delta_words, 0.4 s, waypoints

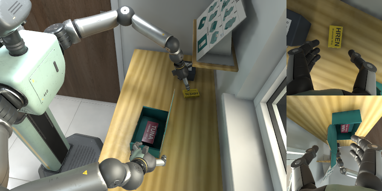R 40 771 356, 30 72 63, -93 7 36, 88, tips 0 -54 145, 23 52 146, 0 52 147, -23 52 147. L 271 896 876, 38 92 5, 15 0 -99, 78, tips 0 49 145, 23 -47 147, 0 -47 146, -23 -47 147. Base. Camera 1810, 1 76 65, 100 -1 0

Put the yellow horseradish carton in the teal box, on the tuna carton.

R right 0 close 1t500500500i500500500m500500500r500500500 L right 46 down 80 away 4 cw 2 tipright 1 open 1t500500500i500500500m500500500r500499500 B500500500
